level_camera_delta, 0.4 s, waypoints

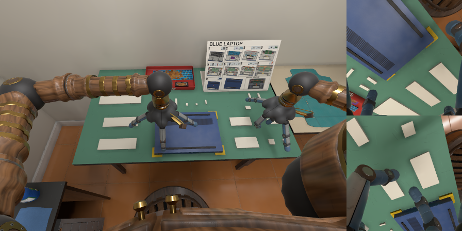R 446 695 382, 1 100 0, -93 1 -37, 34, tips 0 -26 179, 146 0 158, 0 27 178, -146 0 157. L -45 660 348, -1 100 0, 3 0 -100, 190, tips 0 105 179, 144 0 159, 0 -105 179, -146 0 157. Base. Head -10 58. Camera 815, 0 85 53, 100 0 0

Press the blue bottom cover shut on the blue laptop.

done
